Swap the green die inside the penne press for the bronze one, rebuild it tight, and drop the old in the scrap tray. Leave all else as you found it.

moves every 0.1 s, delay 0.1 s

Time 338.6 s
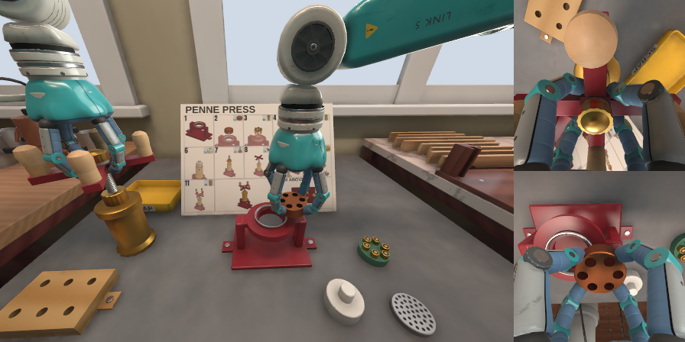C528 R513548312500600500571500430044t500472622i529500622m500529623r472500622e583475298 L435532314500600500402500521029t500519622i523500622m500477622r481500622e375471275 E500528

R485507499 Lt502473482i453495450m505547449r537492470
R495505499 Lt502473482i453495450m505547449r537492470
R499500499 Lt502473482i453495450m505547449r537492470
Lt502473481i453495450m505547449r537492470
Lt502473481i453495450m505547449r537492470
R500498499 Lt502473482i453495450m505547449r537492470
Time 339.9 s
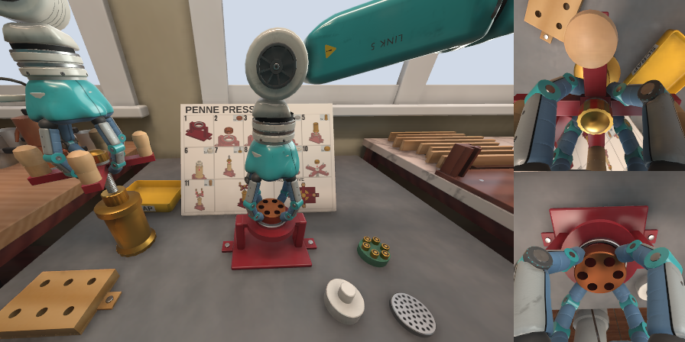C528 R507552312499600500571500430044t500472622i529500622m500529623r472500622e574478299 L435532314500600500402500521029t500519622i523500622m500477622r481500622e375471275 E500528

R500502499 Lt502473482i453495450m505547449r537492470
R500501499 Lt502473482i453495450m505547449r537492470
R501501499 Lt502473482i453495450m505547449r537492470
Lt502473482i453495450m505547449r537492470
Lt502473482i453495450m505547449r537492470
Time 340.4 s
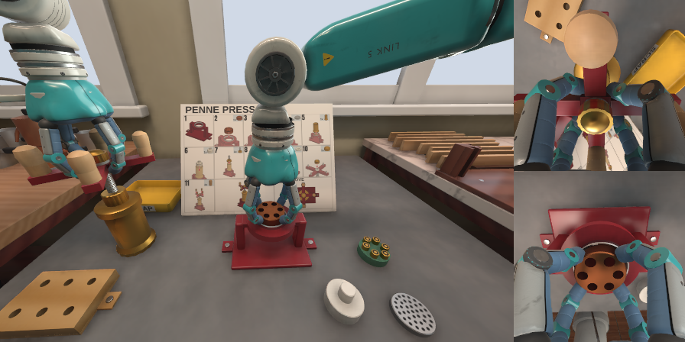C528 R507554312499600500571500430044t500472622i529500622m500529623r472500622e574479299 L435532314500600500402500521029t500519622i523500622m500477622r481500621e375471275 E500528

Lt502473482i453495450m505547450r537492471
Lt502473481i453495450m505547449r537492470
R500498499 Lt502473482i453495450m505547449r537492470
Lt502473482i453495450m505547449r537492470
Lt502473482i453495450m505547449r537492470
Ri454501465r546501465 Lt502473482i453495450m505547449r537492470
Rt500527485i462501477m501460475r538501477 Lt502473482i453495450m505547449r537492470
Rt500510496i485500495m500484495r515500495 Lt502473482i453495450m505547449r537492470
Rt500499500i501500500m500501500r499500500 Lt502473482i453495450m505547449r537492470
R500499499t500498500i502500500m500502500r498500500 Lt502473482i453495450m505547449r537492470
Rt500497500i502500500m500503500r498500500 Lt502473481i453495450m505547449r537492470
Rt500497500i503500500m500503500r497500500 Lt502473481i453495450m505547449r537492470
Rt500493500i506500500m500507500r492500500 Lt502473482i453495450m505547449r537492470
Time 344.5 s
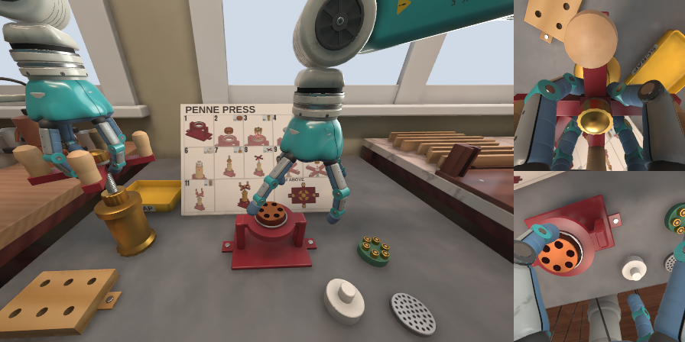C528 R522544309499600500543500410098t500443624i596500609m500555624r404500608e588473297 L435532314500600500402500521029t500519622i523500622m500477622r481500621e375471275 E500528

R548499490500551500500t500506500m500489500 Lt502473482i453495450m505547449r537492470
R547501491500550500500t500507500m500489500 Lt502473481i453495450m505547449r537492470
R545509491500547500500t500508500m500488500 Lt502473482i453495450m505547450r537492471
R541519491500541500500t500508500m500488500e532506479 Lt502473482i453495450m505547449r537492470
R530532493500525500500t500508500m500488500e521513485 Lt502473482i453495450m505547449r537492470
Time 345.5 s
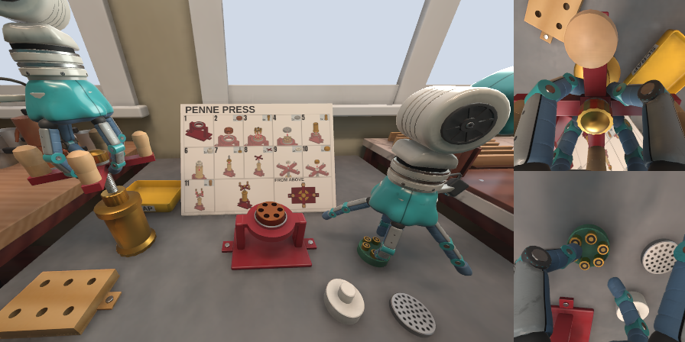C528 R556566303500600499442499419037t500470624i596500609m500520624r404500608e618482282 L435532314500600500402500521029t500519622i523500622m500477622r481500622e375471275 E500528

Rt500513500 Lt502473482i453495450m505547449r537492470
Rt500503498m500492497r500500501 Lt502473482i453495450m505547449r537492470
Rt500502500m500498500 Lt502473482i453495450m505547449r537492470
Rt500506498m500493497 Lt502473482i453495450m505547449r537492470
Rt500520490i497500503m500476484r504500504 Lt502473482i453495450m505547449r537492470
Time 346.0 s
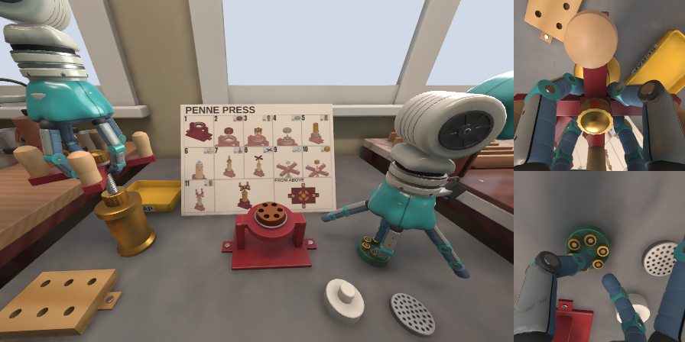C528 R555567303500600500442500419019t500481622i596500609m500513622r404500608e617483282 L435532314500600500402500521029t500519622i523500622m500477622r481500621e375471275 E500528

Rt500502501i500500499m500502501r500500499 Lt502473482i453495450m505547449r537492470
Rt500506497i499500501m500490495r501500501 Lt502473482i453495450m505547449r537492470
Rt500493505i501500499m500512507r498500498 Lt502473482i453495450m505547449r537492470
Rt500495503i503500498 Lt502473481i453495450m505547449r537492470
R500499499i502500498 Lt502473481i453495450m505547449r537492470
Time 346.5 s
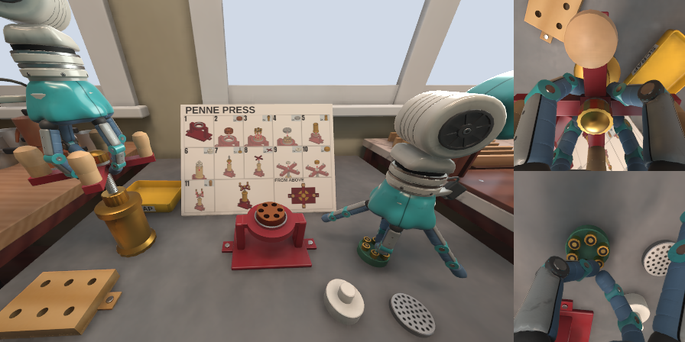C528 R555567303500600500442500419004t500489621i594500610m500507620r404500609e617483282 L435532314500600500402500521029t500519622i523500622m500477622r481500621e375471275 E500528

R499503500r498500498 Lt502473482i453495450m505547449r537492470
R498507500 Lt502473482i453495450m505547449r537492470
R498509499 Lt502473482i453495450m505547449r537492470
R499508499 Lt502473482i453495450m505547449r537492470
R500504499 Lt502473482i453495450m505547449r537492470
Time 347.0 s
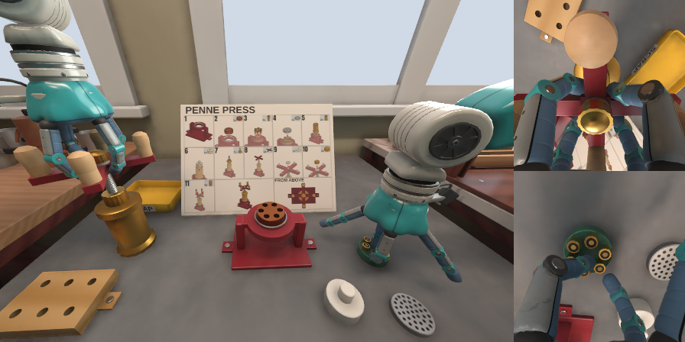C528 R555570303500600500442500419016t500485623i596500609m500514623r405500610e616485283 L435532314500600500402500521029t500519622i523500622m500477622r481500621e375471275 E500528

Lt502473482i453495450m505547449r537492470
Lt502473482i453495450m505547449r537492470
Lt502473482i453495450m505547449r537492470
Rt500504500m500496500r498500499 Lt502473482i453495450m505547449r537492470
Rt500505500m500495500 Lt502473481i453495450m505547449r537492470
Rt500505500m500494500 Lt502473481i453495450m505547449r537492470
Rt500501499m500498499 Lt502473482i453495450m505547449r537492470
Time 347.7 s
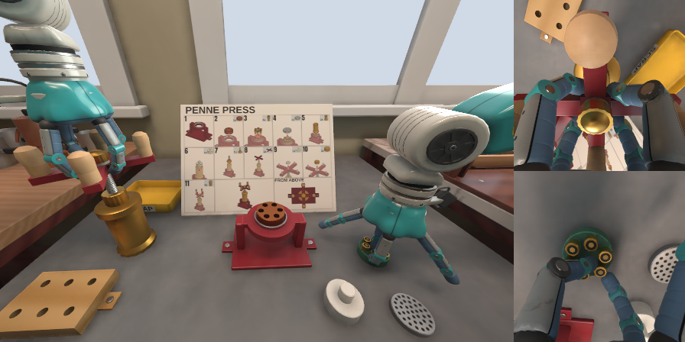C528 R555571303500600500442500419011t500488624i596500608m500512624r405500609e616486283 L435532314500600500402500521029t500519622i523500622m500477622r481500621e375471275 E500528

Rt500504497i499500501m500493496r501500501 Lt502473482i453495450m505547449r537492470
Rt500506497i495500504m500491495r505500504 Lt502473482i453495450m505547449r537492470
R500497499t500506497 Lt502473482i453495450m505547449r537492470
R500490499i495500504r505500504 Lt502473482i453495450m505547449r537492470
R500480499i495500504r505500504 Lt502473482i453495450m505547449r537492470
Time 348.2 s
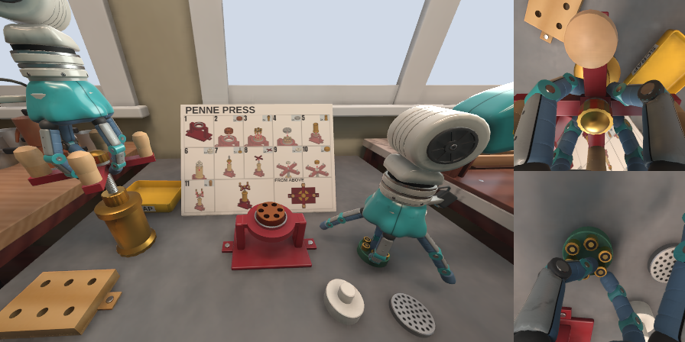C528 R555570303500600500442500419009t500489623i592500612m500511623r408500612e616486283 L435532314500600500402500521029t500519622i523500622m500477622r481500621e375471275 E500528

R500468499i495500504r505500504 Lt502473482i453495450m505547449r537492470
R499458498i494500504r506500504 Lt502473482i453495450m505547449r537492470
R492453499500499500500 Lt502473482i453495450m505547449r537492470
R482455500500498500500i496500502r504500502e489475509 Lt502473482i453495450m505547449r537492470
R468464502500496500500i496500502r504500502 Lt502473482i453495450m505547449r537492470
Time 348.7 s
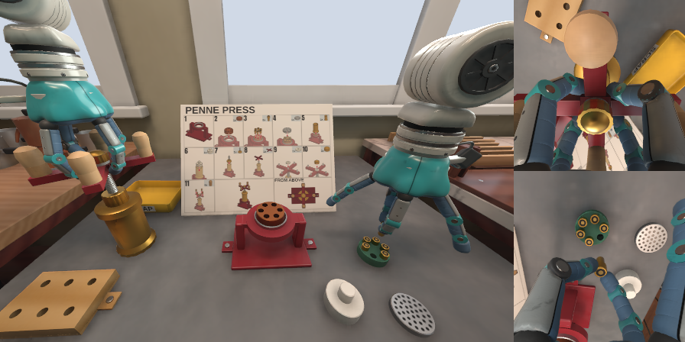C528 R553553303500600500442500418009t500489623i585500617m500511623r415500617e618476283 L435532314500600500402500521029t500519622i523500622m500477622r481500622e375471275 E500528

R457476503500495500500 Lt502473481i453495450m505547449r537492470
R451488504500495499500 Lt502473482i453495450m505547450r537492471
R449496504500495500500 Lt502473482i453495450m505547449r537492470
R448498504501496500500 Lt502473482i453495450m505547449r537492470
R450498504501496500500 Lt502473482i453495450m505547449r537492470
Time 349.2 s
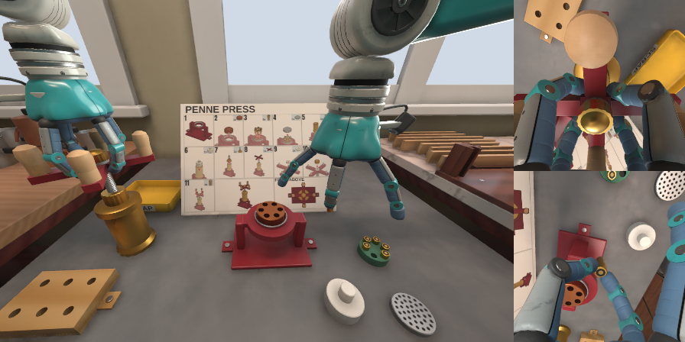C528 R527542306500600500450500413009t500489623i582500618m500511623r418500619e598472294 L435532314500600500402500521029t500519622i523500622m500477622r481500622e375470275 E500528

R452499503 Lt502473482i453495450m505547449r537492470
R457500503 Lt502473481i453495450m505547449r537492470
R472506501 Lt502473481i453495450m505547449r537492470
R487511500 Lt502473482i453495450m505547449r537492470
R496508499 Lt502473482i453495450m505547449r537492470
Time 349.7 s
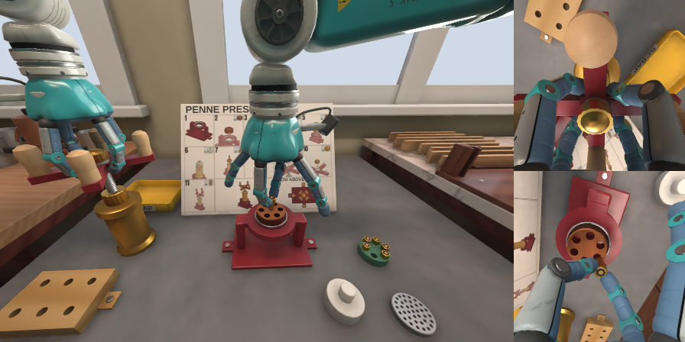C528 R505544308500600500453500412009t500489623i582500618m500511623r418500619e576475299 L435532314500600500402500521029t500519622i523500622m500477622r481500621e375470275 E500528

Lt502473482i453495450m505547449r537492470
R500499499 Lt502473482i453495450m505547449r537492470
Lt502473482i453495450m505547449r537492470
Lt502473482i453495450m505547450r537492471
R499499500 Lt502473482i453495450m505547449r537492470
R498499500 Lt502473482i453495450m505547449r537492470
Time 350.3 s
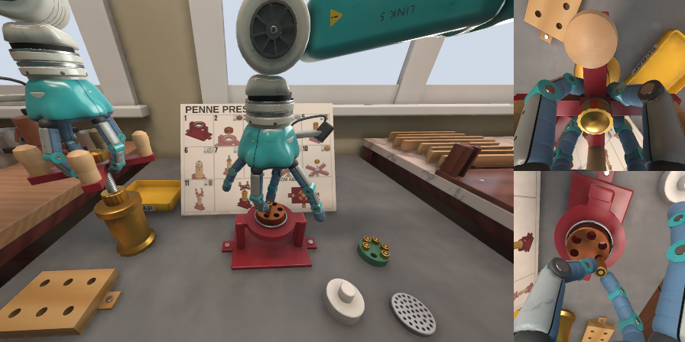C528 R505546308500600500452500412009t500489623i582500618m500511623r418500619e574477299 L435532314500600500402500521029t500519622i523500622m500477622r481500622e375470275 E500528

R499501500 Lt502473482i453495450m505547449r537492470
R500502499 Lt502473481i453495450m505547449r537492470
R500503499 Lt502473481i453495450m505547449r537492470
R500503499 Lt502473482i453495450m505547449r537492470
R500503499 Lt502473482i453495450m505547449r537492470
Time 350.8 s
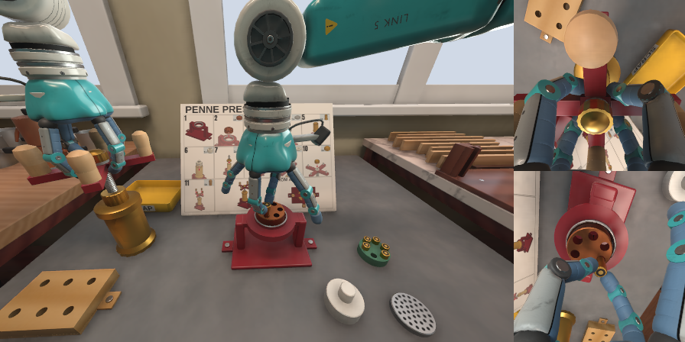C528 R504548309500600500453500412009t500489623i582500618m500511623r418500619e573478299 L435532314500600500402500521029t500519622i523500622m500477622r481500621e375470275 E500528

R501503499 Lt502473482i453495450m505547449r537492470
R501503499 Lt502473482i453495450m505547449r537492470
R500503499 Lt502473482i453495450m505547449r537492470
R500503499 Lt502473482i453495450m505547449r537492470
R500503498 Lt502473482i453495450m505547449r537492470
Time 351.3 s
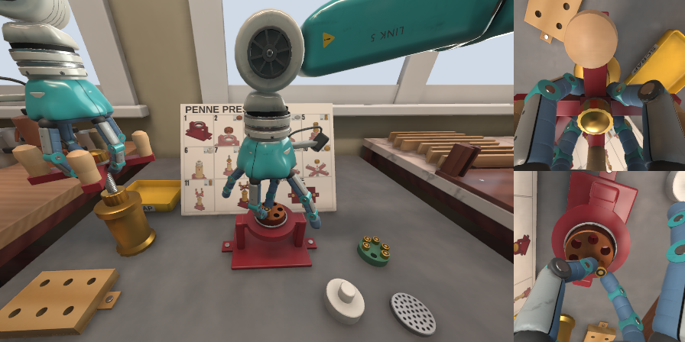C528 R504550309500600500452500412009t500489623i582500618m500511623r418500619e573479299 L435532314500600500402500521029t500519622i523500622m500477622r481500621e375470275 E500528

Lt502473481i453495450m505547449r537492470
R500499499 Lt502473482i453495450m505547449r537492470
Lt502473482i453495450m505547449r537492470
Lt502473482i453495450m505547449r537492470
Rt500504498m500494497 Lt502473482i453495450m505547449r537492470
Rt500501499m500498499 Lt502473482i453495450m505547449r537492470
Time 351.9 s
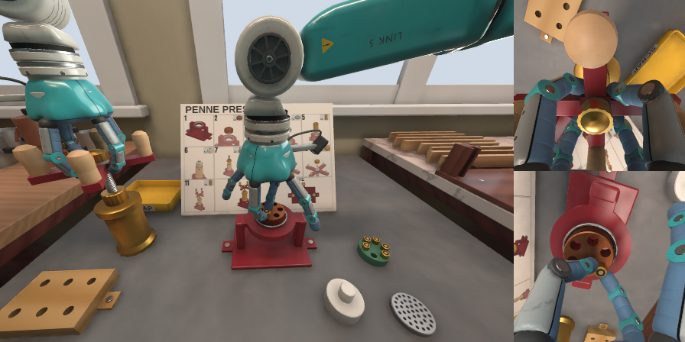C528 R504551309500600500452500412009t500489623i582500618m500511623r418500619e573480299 L435532314500600500402500521029t500519622i523500622m500477622r481500621e375470275 E500528

Rt500499500m500501500 Lt502473482i453495450m505547449r537492470
Rt500498500m500502500 Lt502473481i453495450m505547449r537492470
Rt500497500m500503500 Lt502473481i453495450m505547449r537492470
Rt500498500 Lt502473482i453495450m505547449r537492470
Rt500499500i503500498m500502500r497500498 Lt502473482i453495450m505547449r537492470
Ri508500495r492500495 Lt502473482i453495450m505547449r537492470
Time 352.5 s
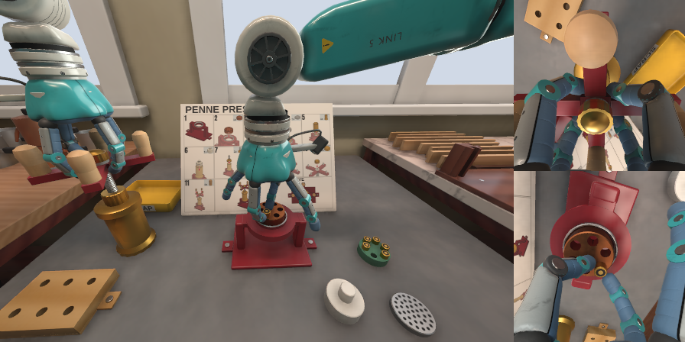C528 R504551309500600500452500412015t500485623i582500618m500514623r418500619e573480299 L435532314500600500402500521029t500519622i523500622m500477622r481500621e375470275 E500528

R501497499i509500494r491500494 Lt502473482i453495450m505547449r537492470
R502489499i508500494r492500494 Lt502473482i453495450m505547449r537492470
R506482499i507500495r493500495 Lt502473482i453495450m505547449r537492470
R521486499500501500500i506500496r494500496 Lt502473482i453495450m505547449r537492470
R537494500500502500500e535492496 Lt502473481i453495450m505547449r537492470
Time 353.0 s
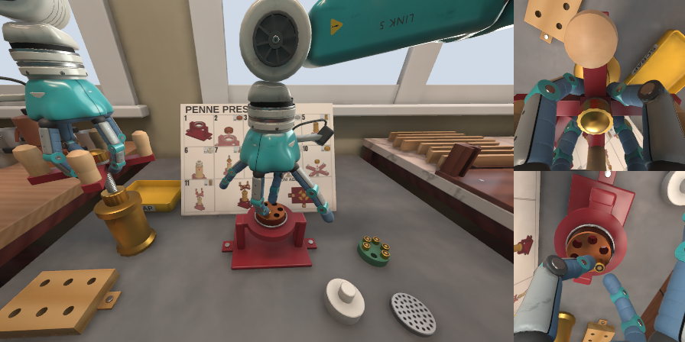C528 R506547309500600500452500412016t500485623i593500611m500515623r407500611e575478299 L435532314500600500402500521029t500519622i523500622m500477622r481500621e375470275 E500528

R546498500500503500500r498500498e542492493 Lt502473481i453495450m505547449r537492470
R548498500500504500500 Lt502473482i453495450m505547449r537492470
R548499500500504500500 Lt502473482i453495450m505547449r537492470
R549499501500504500500r497500497 Lt502473482i453495450m505547449r537492470
R549499501499504500500r497500497 Lt502473482i453495450m505547449r537492470
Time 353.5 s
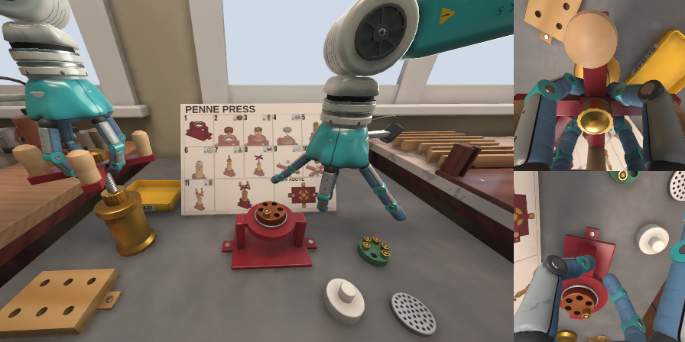C528 R532546309500600501447500415016t500485623i596500609m500515623r407500611e597474294 L435532314500600500402500521029t500519622i523500622m500477622r481500622e375470275 E500528

R548501500499504500500 Lt502473482i453495450m505547449r537492470
R545510500500503500500r497500497 Lt502473482i453495450m505547449r537492470
R540519500500502500500 Lt502473482i453495450m505547449r537492470
R530529500 Lt502473482i453495450m505547449r537492470
R519535500e506516494 Lt502473482i453495450m505547449r537492470
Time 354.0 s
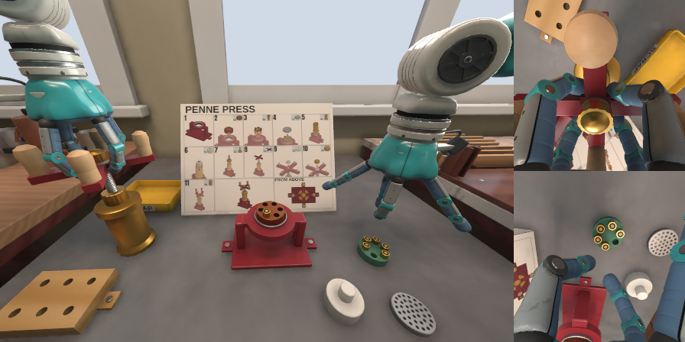C528 R556553310499600500442500419016t500485623i596500609m500515623r406500611e617474283 L435532314500600500402500521029t500519622i523500622m500477622r481500622e375470275 E500528

R509532500e498515500 Lt502473482i453495450m505547449r537492470
R502525500i501500499 Lt502473482i453495450m505547449r537492470
R500513499 Lt502473482i453495450m505547449r537492470
Lt502473482i453495450m505547449r537492470
Lt502473482i453495450m505547449r537492470
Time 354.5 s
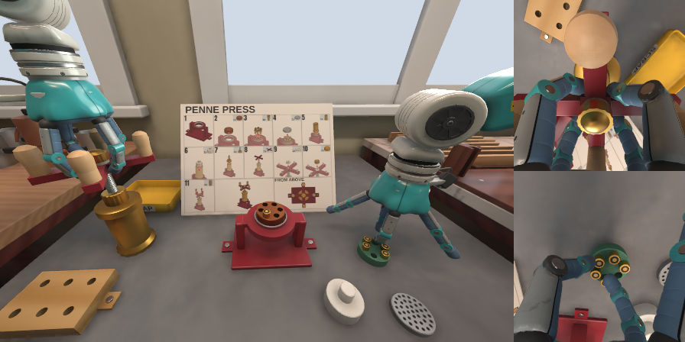C528 R560567310500600500442500419016t500485623i596500609m500515623r406500611e618482282 L435532314500600500402500521029t500519622i523500622m500477622r481500622e375471275 E500528

Lt502473482i453495450m505547449r537492470
R500499499 Lt502473482i453495450m505547449r537492470
R499503499 Lt502473482i453495450m505547449r537492470
R499507499 Lt502473482i453495450m505547449r537492470
R500508499 Lt502473482i453495450m505547449r537492470
R500508499 Lt502473482i453495450m505547449r537492470
Lt502473482i453495450m505547449r537492470
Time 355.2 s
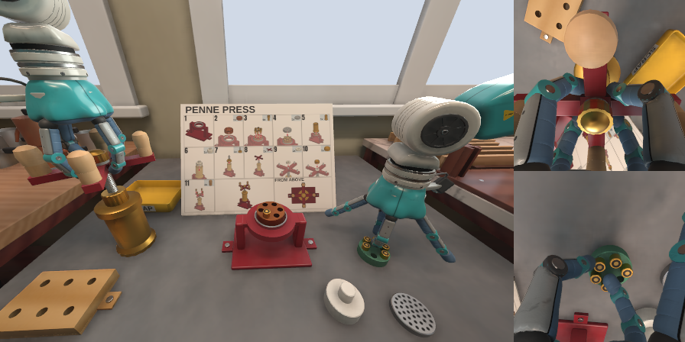C528 R560570310500600500442500419016t500485623i595500609m500515623r406500611e617484282 L435532314500600500402500521029t500519622i523500622m500477622r481500622e375471275 E500528

R500500499 Lt502473482i453495450m505547449r537492470
Lt502473482i453495450m505547449r537492470
Lt502473482i453495450m505547449r537492470
Rt500504500i501500499m500495500r497500497 Lt502473482i453495450m505547449r537492470
Rt500505500 Lt502473482i453495450m505547449r537492470
Rt500505500m500494500 Lt502473482i453495450m505547449r537492470
Rt500501499m500497499 Lt502473482i453495450m505547449r537492470
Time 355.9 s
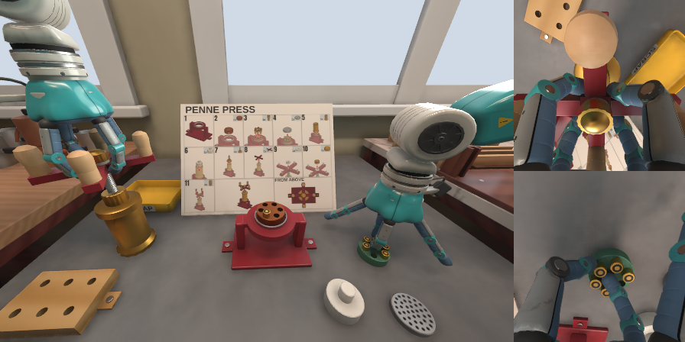C528 R560571310500600500442500419013t500487623i595500609m500513624r407500611e617484282 L435532314500600500402500521029t500519622i523500622m500477622r481500621e375471275 E500528

Rt500504497i500500499m500493496r498500498 Lt502473482i453495450m505547449r537492470
Rt500506497i498500502m500491495r501500500 Lt502473482i453495450m505547449r537492470
R500497499t500507497i496500503r502500502 Lt502473482i453495450m505547449r537492470
R500489499i496500503r503500502 Lt502473482i453495450m505547449r537492470
R500479499t500505498m500493497 Lt502473482i453495450m505547449r537492470
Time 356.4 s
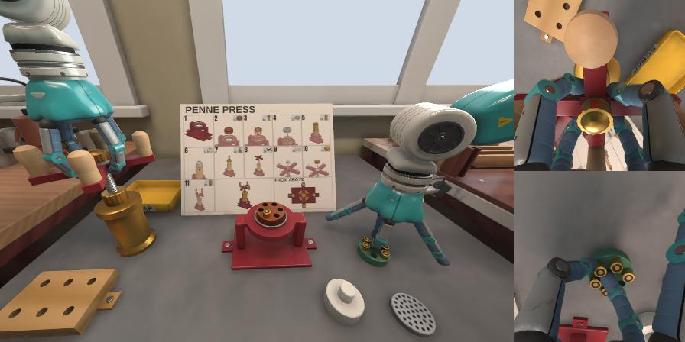C528 R560571310500600500442500419009t500489623i592500612m500511623r410500614e617484282 L435532314500600500402500521029t500519622i523500622m500477622r481500621e375471275 E500528

R500467499t500504498i496500503m500495497 Lt502473482i453495450m505547449r537492470
R498457498r502500501 Lt502473482i453495450m505547449r537492470
R490452499500499500500r503500502 Lt502473482i453495450m505547449r537492470
R481454501500498500500i499500500e491475508 Lt502473482i453495450m505547449r537492470
R467465503500496500500 Lt502473482i453495450m505547449r537492470
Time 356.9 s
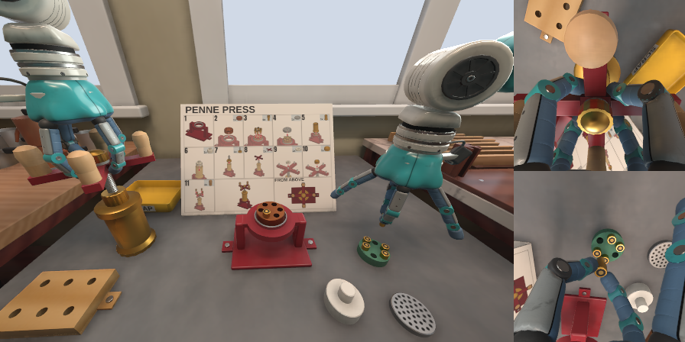C528 R559555310500600500442500419009t500489623i587500616m500511623r412500615e619475282 L435532314500600500402500521029t500519622i523500622m500477622r481500622e375471275 E500528

R456478503500495499500 Lt502473482i453495450m505547449r537492470
R450489504500496499500 Lt502473482i453495450m505547449r537492470
R448496505500496500500 Lt502473482i453495450m505547449r537492470
R448498505500495500500 Lt502473482i453495450m505547449r537492470
R448498504501495500500 Lt502473482i453495450m505547449r537492470
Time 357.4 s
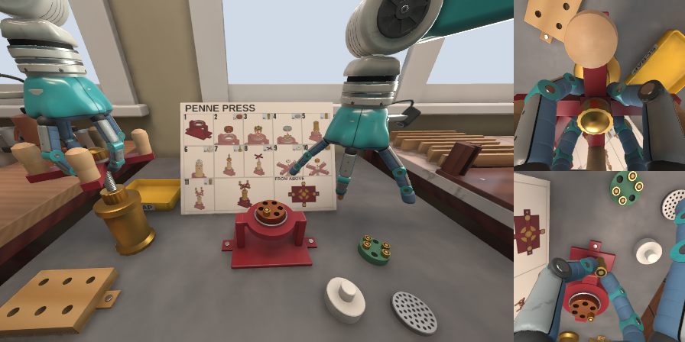C528 R534541313500600500449500414009t500489623i587500616m500511623r414500617e600470293 L435531314500600500402500521029t500519622i523500622m500477622r481500622e375470275 E500528

R450499504 Lt502473482i453495450m505547449r537492470
R456500504 Lt502473482i453495450m505547449r537492470
R471506502500500501500 Lt502473481i453495450m505547449r537492470
R486511500 Lt502473481i453495450m505547449r537492470
R496509499 Lt502473482i453495450m505547449r537492470
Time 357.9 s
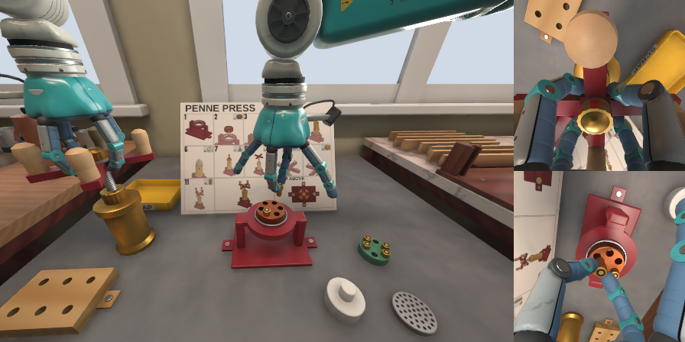C528 R509542316500600500453500412009t500489623i587500615m500511623r414500617e577474299 L435531314500600500402500521029t500519622i523500622m500477622r481500621e375470275 E500528

Lt502473482i453495450m505547449r537492470
Lt502473482i453495450m505547449r537492470
Lt502473482i453495450m505547449r537492470
Lt502473482i453495450m505547449r537492470
R501499500 Lt502473482i453495450m505547449r537492470
R501499501 Lt502473482i453495450m505547449r537492470
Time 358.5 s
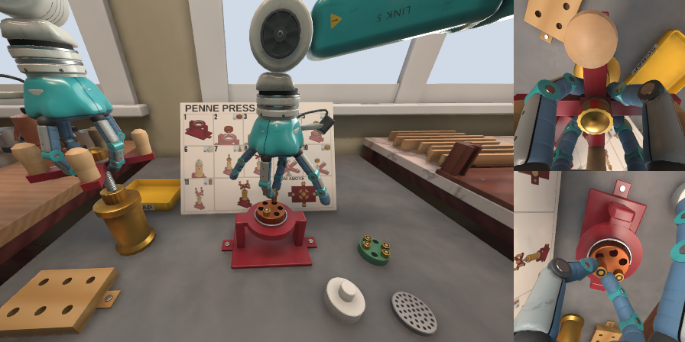C528 R508545316500600500453500412009t500489623i587500615m500511623r414500617e576475299 L435531314500600500402500521029t500519622i523500622m500477622r481500621e375470275 E500528

R500501500 Lt502473482i453495450m505547449r537492470
R500503499 Lt502473482i453495450m505547449r537492470
R500504499 Lt502473482i453495450m505547449r537492470
R500504499 Lt502473482i453495450m505547449r537492470
R500504499 Lt502473482i453495450m505547449r537492470
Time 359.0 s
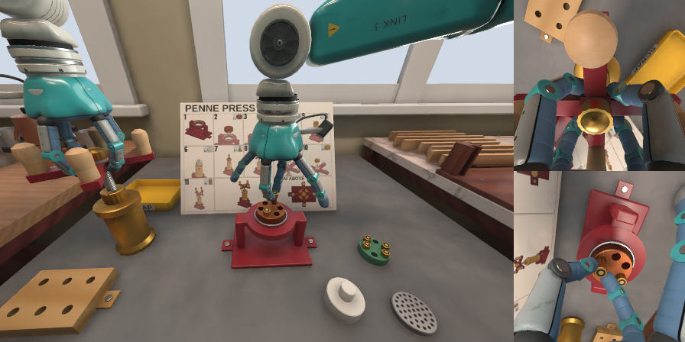C528 R508547317500600500453500412009t500489623i587500615m500511623r414500617e576476299 L435531314500600500402500521029t500519622i523500622m500477622r481500621e375470275 E500528

R500504499 Lt502473482i453495450m505547449r537492470
R500504499 Lt502473482i453495450m505547449r537492470
R500504499 Lt502473482i453495450m505547449r537492470
Lt502473482i453495450m505547449r537492470
Lt502473482i453495450m505547449r537492470
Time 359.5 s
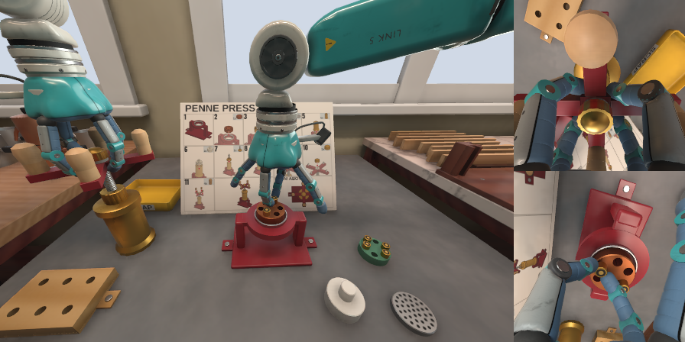C528 R508550317500600500453500412009t500489623i587500615m500511623r414500617e575478299 L435531314500600500402500521029t500519622i523500622m500477622r481500621e375470275 E500528

Lt502473482i453495450m505547449r537492470
Lt502473482i453495450m505547449r537492470
Rt500503499m500496499 Lt502473482i453495450m505547449r537492470
Rt500501500m500499500 Lt502473482i453495450m505547449r537492470
Rt500499500m500501500 Lt502473482i453495450m505547449r537492470
Rt500498500m500502500 Lt502473482i453495450m505547449r537492470
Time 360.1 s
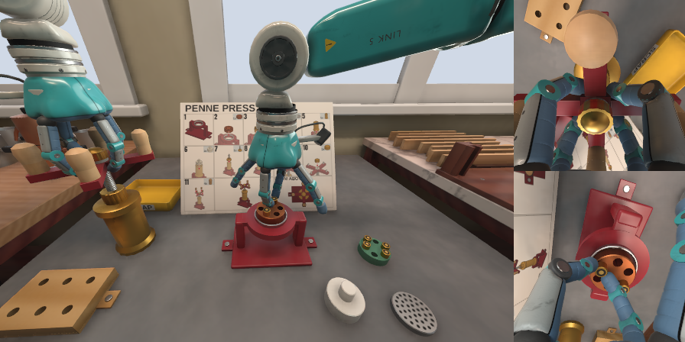C528 R508550317500600500453500412010t500489624i587500615m500512624r414500617e575478299 L435531314500600500402500521029t500519622i523500622m500477622r481500622e375470275 E500528

Rt500497499m500503499 Lt502473482i453495450m505547449r537492470
Lt502473482i453495450m505547449r537492470
Ri503500498r496500497 Lt502473482i453495450m505547449r537492470
Ri506500496r493500495 Lt502473482i453495450m505547449r537492470
R501497498i507500495r492500494 Lt502473482i453495450m505547449r537492470
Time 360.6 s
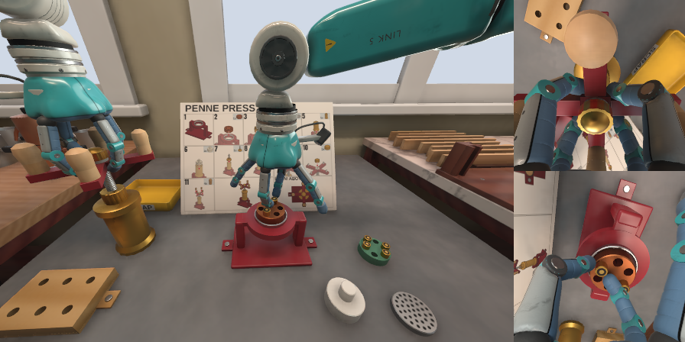C528 R508550317500600500453500412016t500486623i587500615m500515623r414500616e575478299 L435531314500600500402500521029t500519622i523500622m500477622r481500621e375470275 E500528

R503490498i506500495r493500495 Lt502473482i453495450m505547449r537492470
R506482498500498500500 Lt502473482i453495450m505547449r537492470
R516486495500486500500i503500498 Lt502473482i453495450m505547449r537492470
R526494493500472500500r499500499 Lt502473482i453495450m505547449r537492470
R531498493499461500500e528491495 Lt502473481i453495450m505547449r537492470
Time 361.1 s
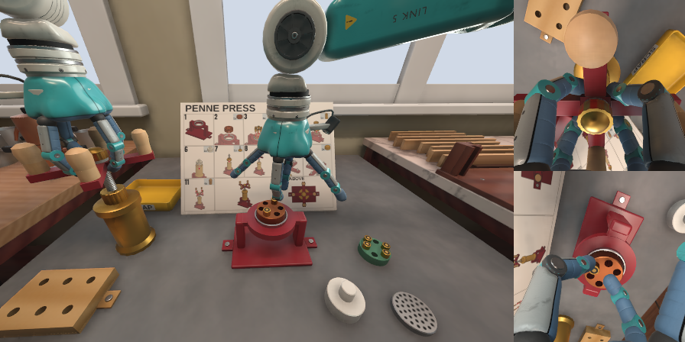C528 R513545315500600500466500406016t500485623i596500609m500515623r404500609e580475299 L435531314500600500402500521029t500519622i523500622m500477622r481500622e375470275 E500528

R531498493499455499500e527492494 Lt502473482i453495450m505547449r537492470
R530498492500453499500e529496492 Lt502473482i453495450m505547449r537492470
R531499492499453500500e529496491 Lt502473482i453495450m505547449r537492470
R531499493499452500500 Lt502473482i453495450m505547449r537492470
R530499493499452500500 Lt502473481i453495450m505547449r537492470
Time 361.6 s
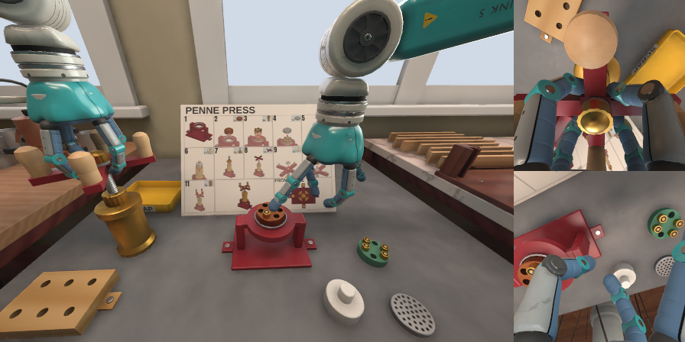C528 R530546312499600500549500413016t500485623i596500609m500515623r404500609e595473295 L435532314500600500402500521029t500519622i523500622m500477622r481500621e375470275 E500528

R529500493499453500500 Lt502473482i453495450m505547449r537492470
R530503493500454500500 Lt502473482i453495450m505547449r537492470
R530509493500458500500 Lt502473482i453495450m505547449r537492470
R529517493499466499500 Lt502473482i453495450m505547449r537492470
R523528494500480499500e512511492 Lt502473482i453495450m505547449r537492470
